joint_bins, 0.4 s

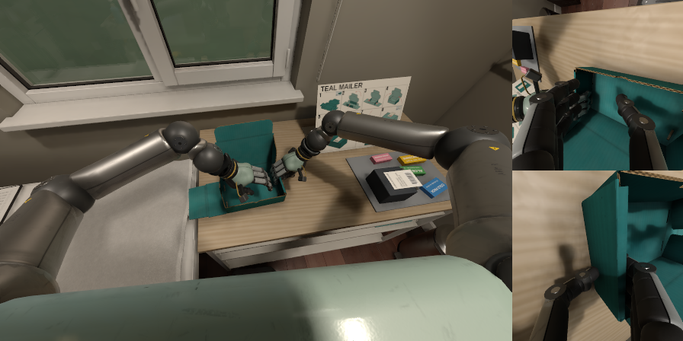R joints 74 45 -95 91 -55 12 39, 522 -137 31, -6 49 -87, -9 87 49, 5, tips 0 -6 142, 23 16 147, 0 16 146, -23 17 146. L joints 57 32 -67 116 -70 -18 76, 437 -40 119, 6 -56 -83, -11 82 -56, 57, tips 0 39 153, 23 -36 151, 0 -36 150, -23 -33 152. Torso joints 735. Base. Head -5 55. Camera 126 -6 671, 57 -5 -82, -9 -100 0

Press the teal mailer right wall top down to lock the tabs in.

128 128 128 129 128 127 129 0 128 128 128 128 128 128 128 128 128 128 128 128 173 81 80 92 127 133 163 76 128 124 127 128 136 127 128 135 127 128 135 127 128 128 128 128 128 128
